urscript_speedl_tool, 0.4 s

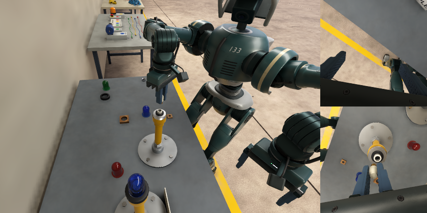R 21 376 470, 0 100 1, -59 1 -81, 16. L 291 439 203, 0 100 0, -57 0 82, 110. Base. Camera 684, 3 66 75, 100 -4 0

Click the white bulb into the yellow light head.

speedl(in_tool([0.006, 0.019, 0.023, 0.00, 0.00, 0.00]), a=5) # right
rq_move(235) # right
speedl(in_tool([0.000, 0.000, 0.000, 0.00, 0.00, 0.00]), a=5) # left
rq_move(0) # left
set_base([0.000, 0.000, 0.000])
